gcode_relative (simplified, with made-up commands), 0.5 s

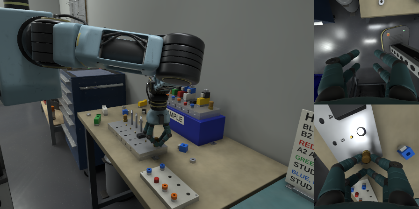R 404 -213 909, 0 0 -100, 88 -47 0, 13, tips 19 -15 130, 19 14 131, -19 6 127, -19 -6 127. L 246 450 1030, 0 0 -100, -25 -97 0, 32, tips 19 24 131, 19 -24 131, -19 -24 131, -19 24 131. Base. Camera -93 -752 1288, 64 71 -30, 74 -67 2

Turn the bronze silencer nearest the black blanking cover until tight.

T1 G91 G1 X-6.4 Y13.2 Z-0.2 A-0.3 B0.0 C-46.7 S0.0
T1 M100 (thumb) -0.2 -7.9 3.5
T1 M100 (index) 0.0 12.1 5.1
T1 M100 (middle) 0.0 5.3 2.1
T1 M100 (ring) 0.0 -5.2 2.1
